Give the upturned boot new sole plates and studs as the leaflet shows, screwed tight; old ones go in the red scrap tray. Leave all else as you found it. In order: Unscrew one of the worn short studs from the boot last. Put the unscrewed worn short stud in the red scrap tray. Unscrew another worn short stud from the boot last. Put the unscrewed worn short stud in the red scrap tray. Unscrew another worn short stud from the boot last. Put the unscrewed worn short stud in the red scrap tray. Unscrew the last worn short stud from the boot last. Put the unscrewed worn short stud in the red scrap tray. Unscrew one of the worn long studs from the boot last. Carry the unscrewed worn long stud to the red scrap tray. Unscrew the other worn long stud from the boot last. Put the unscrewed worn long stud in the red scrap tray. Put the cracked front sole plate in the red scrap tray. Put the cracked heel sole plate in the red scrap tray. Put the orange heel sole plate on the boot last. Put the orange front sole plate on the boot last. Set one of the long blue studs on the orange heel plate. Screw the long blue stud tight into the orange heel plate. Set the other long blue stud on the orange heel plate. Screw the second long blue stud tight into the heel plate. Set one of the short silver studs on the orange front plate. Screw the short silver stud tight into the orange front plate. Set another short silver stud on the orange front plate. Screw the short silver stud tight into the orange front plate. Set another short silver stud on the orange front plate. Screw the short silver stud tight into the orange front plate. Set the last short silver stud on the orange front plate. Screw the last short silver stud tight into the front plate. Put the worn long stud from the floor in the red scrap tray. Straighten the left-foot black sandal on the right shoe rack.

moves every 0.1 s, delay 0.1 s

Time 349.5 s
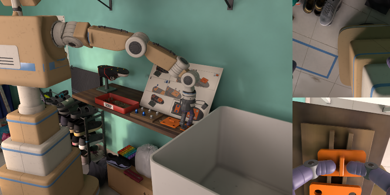C520 R549626485500600500442500419013t500485630i500514630e492533499 L318636607500600500596500473126t500575646i500426647e272595563

hold
Rt500505500i500496500
hold
hold
Rt500503501i500496501
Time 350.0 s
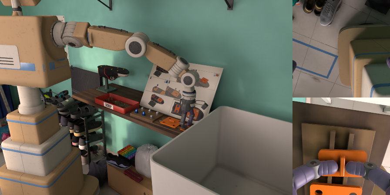C520 R549626486500600500442500419007t500489629i500512630e492533499 L318636607500600500596500473126t500575646i500426647e273595563

Ri500501501
R498499500t500498500i500500501
Rt500500499i500497498
Ri500495498
Ri500496498
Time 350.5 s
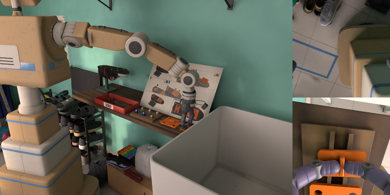C520 R549626485500600500442500419004t500490629i500510629e492533499 L318636607500600500596500473126t500575646i500426647e273595563

Rt500502500
Ri500497499
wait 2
R499495500
R498491500
R498488500
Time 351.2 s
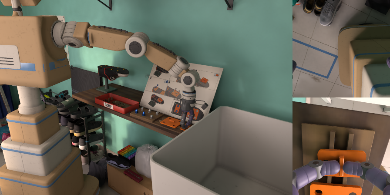C520 R549625485500600500442500419003t500490629i500510630e492533499 L318636607500600500596500473126t500575646i500426647e273595563

R498487500
R498487500
R498488500
R498492500
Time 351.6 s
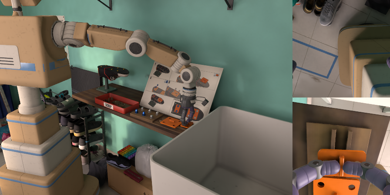C520 R549622486500600500442500419003t500490630i500510630e492531499 L318636607500600500596500473126t500575646i500426647e273595563

Rt500503498i500496498
hold
hold
hold
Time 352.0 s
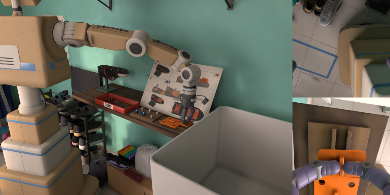C520 R549620486500600500442500419002t500491629i500509630e493531499 L318636607500600500596500473126t500575646i500426647e272595563

R497486500504500495500
R492476503507500491500
R478477513507500493500
R468481524505500495500e473482444
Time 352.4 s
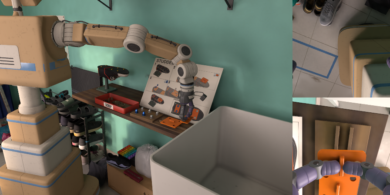C520 R549616486507600505442508419002t500491629i500509630e490526491 L318636607500600500596500473126t500575646i500426647e272595563

R463488532504500497500
R462495535
R461499536502501502500
R461499535502501504500
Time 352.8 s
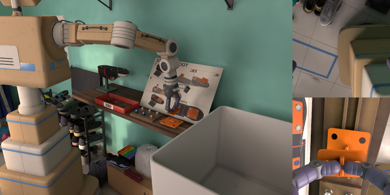C520 R533611501513599510443515420002t500491629i500509630e480521471 L318636607500600500596500473126t500575646i500426647e273595563

R460499535503501504500e497506496
R460499535503500503500
R461499535502500503500
R460499535502501504500
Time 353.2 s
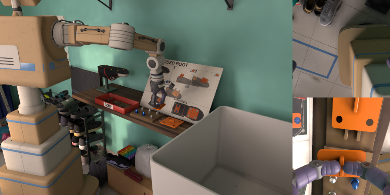C520 R517611516510599512442516420002t500491629i500509630e478522469 L318636607500600500596500473126t500575646i500426647e273595563

R460499536502501504500
R461499534502500504500e509507512
R461499534502500505500
R461499535501501505500
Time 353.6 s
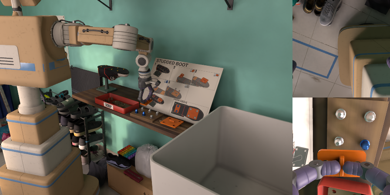C520 R501611531505599515440515421002t500491629i500509630e481524472 L318636607500600500596500473126t500575646i500426647e273595563

R461499535500500505500
R462498534500500505500
R461498534500500506500
R461498534500500506500
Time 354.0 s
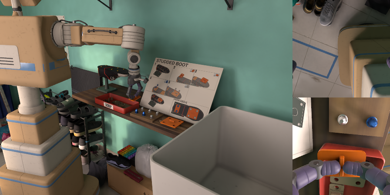C520 R484611546499599515439511422002t500491629i500509630e488525484 L318636607500600500596500473126t500575646i500426647e273595563

R462496533500500506500
R462493534500500505500
R462490534500500505500
R462486533500501505500
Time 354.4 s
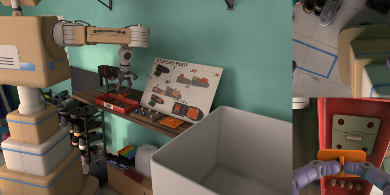C520 R469610561491599514438506422002t500491629i500509630e493526502 L318636607500600500596500473126t500575646i500426647e272595563

R462482532497501501500e500493559 Le501500500
R462479532493500497500e493482575
R464476532491500493500e482471583
R464475530492501492500e470461577
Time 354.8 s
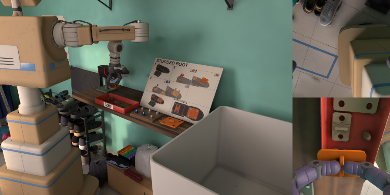C520 R453602575492599508438501422002t500491629i500509630e493522528 L318636607500600500596500473126t500575646i500426647e272595563

R464474529494501494500e463457563
R465474529497501496500e461458548
R465474529e460460536
R466475529500500500500e463470528
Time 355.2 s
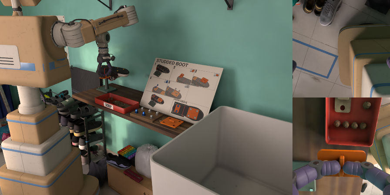C520 R439592588500600500436501423002t500491629i500509630e479505556 L318636607500600500596500473126t500575646i500426647e272595563

R466475529e465479524
R467475531500501501500e463478520
R472477535e461481519
R479479540
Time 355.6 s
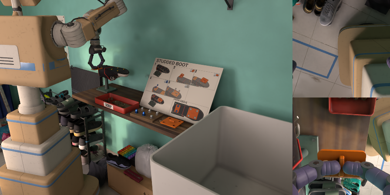C520 R425582602500600500436500424002t500491629i500510630e463493566 L318636607500600500596500473126t500575646i500426647e272595563

R492486543
R505491547501501500500
R514496547
R519499546
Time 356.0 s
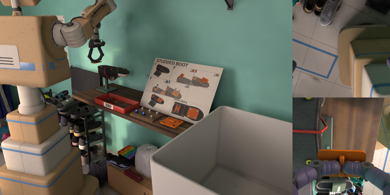C520 R423577621500600499435499424002t500491629i500509630e449491574 L318636607500600500596500473126t500575646i500426647e272595563

R518506539
R515512532
R510517519501501499500
R505517506
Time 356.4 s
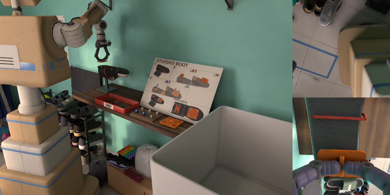C520 R429579636499600499435499424002t500491629i500509630e436498581 L318636607500600500596500473126t500575646i500426647e272595563

R502511499
hold
hold
hold
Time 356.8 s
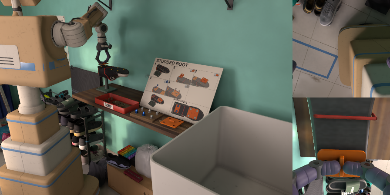C520 R430584638500600500434500425002t500491629i500510630e435502583 L318636607500600500596500473126t500575646i500426647e272595563

hold
hold
R501500496
R502500496
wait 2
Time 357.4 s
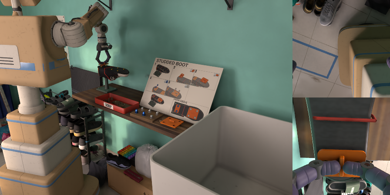C520 R431584638500600500434500425002t500491629i500510630e436502583 L318636607500600500596500473126t500575646i500426647e272595563

R500499498
hold
R500500498
R500502498
R500504498
R500503498
R500501499
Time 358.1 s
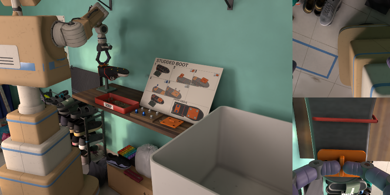C520 R431586638500600500434500425002t500491629i500510630e437502583 L318636607500600500596500473126t500575646i500426647e272595563

R500501499
hold
R500500498
R500500498
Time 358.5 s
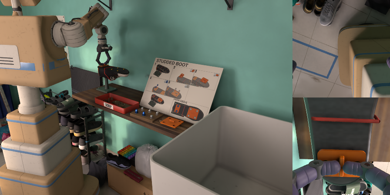C520 R431587638500600500434500425002t500491629i500510630e437503583 L318636607500600500596500473126t500575646i500426647e272595563

hold
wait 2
R500499498
R500500498
hold
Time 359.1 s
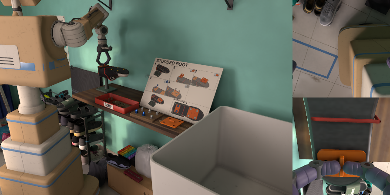C520 R431587638500600500434500425002t500491629i500510630e437503583 L318636607500600500596500473126t500575646i500426647e272595563

R500500498
hold
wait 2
Rt500501499i500498499
Rt500501500i500499500
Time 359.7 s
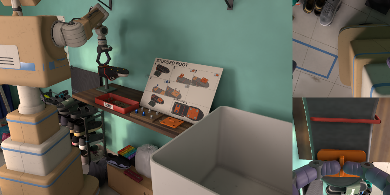C520 R431587638500600500434500425002t500491629i500509630e437503583 L318636607500600500596500473126t500575646i500426647e272595563

Rt500498500i500502500
Rt500496500i500504500
Rt500496500i500504500
Rt500497500
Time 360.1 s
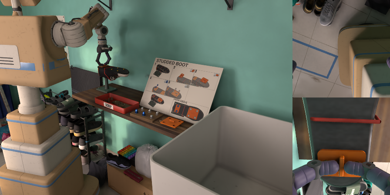C520 R431587638500600500434500425008t500488629i500512630e437503583 L318636607500600500596500473126t500575646i500426647e272595563

Rt500498500
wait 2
R500498498
R500493498
R500483498
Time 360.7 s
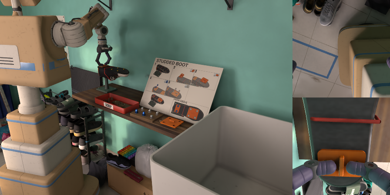C520 R431587638500600500434500425012t500485629i500514630e437503583 L318636607500600500596500473126t500575646i500426647e272595563

R500475498t500499501
R500470498i500501501
R500475498
R500487498
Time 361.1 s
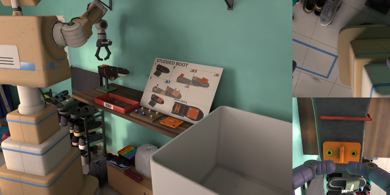C520 R431577638500600500434500425013t500484630i500514630e435498582 L318636607500600500596500473126t500575646i500426647e272595563

hold
R500499498
hold
R498498493
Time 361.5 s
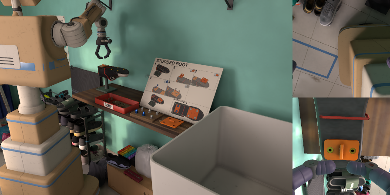C520 R431575638500600500434500425014t500484630i500515631e434497582 L318636607500600500596500473126t500575646i500426647e272595563

R494496484
R489495471
R485496459e532484483
R483499450e532484480
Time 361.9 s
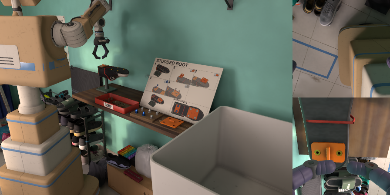C520 R427574630501600500434501425014t500484630i500515631e441494578 L318636607500600500596500473126t500575646i500426647e272595563

R483502443e531489480
R493508442
R509516446499499501500
R524524452
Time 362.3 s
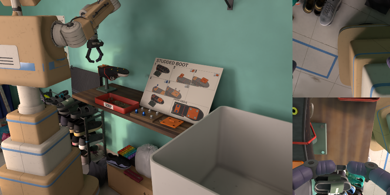C520 R422576610501600501434502425014t500484630i500515631e455489569 L317636607500600500596500473126t500575646i500426647e272595563

R534528458
R538529462
R539530463
R538529464501500502500
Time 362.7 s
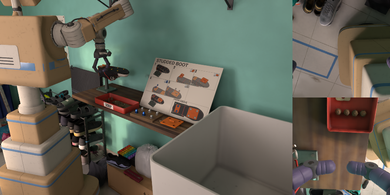C520 R435588592500600501435501424014t500484630i500515631e473496559 L318636607500600500596500473126t500575646i500426647e272595563

R539529464504499505500
R540530462507499507500
R539528463509500508500
R540524462508500505500e519545413 Le500500501
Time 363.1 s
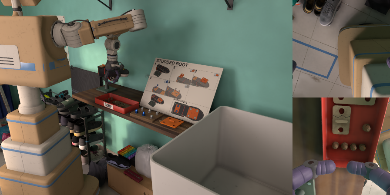C520 R454602574491599508436501423014t500484630i500515631e490510536 L318636607500600500596500473126t500575646i500426647e272595563

R542520460505500500500
R544515459502501495500
R542509460501500494500
R543504458500500494500e486515446
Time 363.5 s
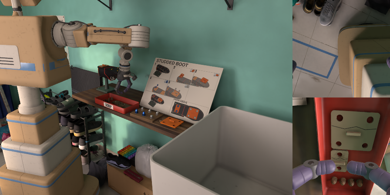C520 R469610560490598515435505424014t500484630i500515631e494525503 L318636607500600500596500473126t500575646i500426647e272595563

R542500458500500493500e484502452
R543499458500501493500e483492458
R544498459500500493500e483487464
R545498459500500494500
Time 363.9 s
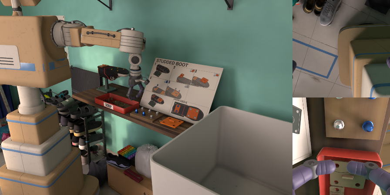C520 R491612540500599515436511424014t500484630i500515631e486528481 L318636607500600500596500473126t500575646i500426647e272595563

R543498459499500495500
R542498459499500495500
R542498459498500496500
R543498460498500496500e496497495
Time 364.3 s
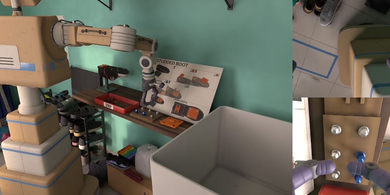C520 R507612524505599515437514424014t500484630i500515631e479524470 L318636607500600500596500473126t500575646i500426647e273595563

R543498459498500496500e498500498
R539499463498500497500
R533500468498500498500
R526503477497500499500
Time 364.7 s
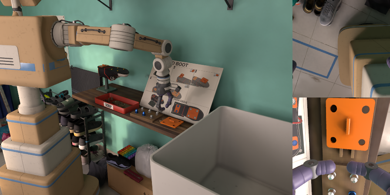C520 R527612505509599512438515423014t500484630i500515631e479523469 L318636607500600500596500473126t500575646i500426647e273595563

R517508485495500502500
R508508494495500502500
R502504498
hold
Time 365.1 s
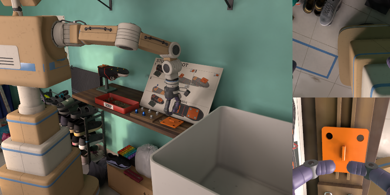C520 R534615499507600506437509423014t500484630i500515631e483523476 L318636607500600500596500473126t500575646i500426647e272595563

hold
hold
hold
hold
R498498502
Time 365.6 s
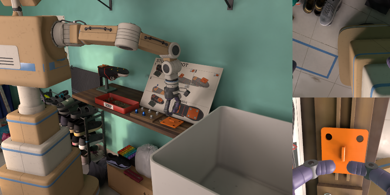C520 R534615499507600506437509423014t500484630i500515631e483523476 L318636607500600500596500473126t500575646i500426647e272595563

R497498502
R498498501
hold
hold
R499506499498500504500
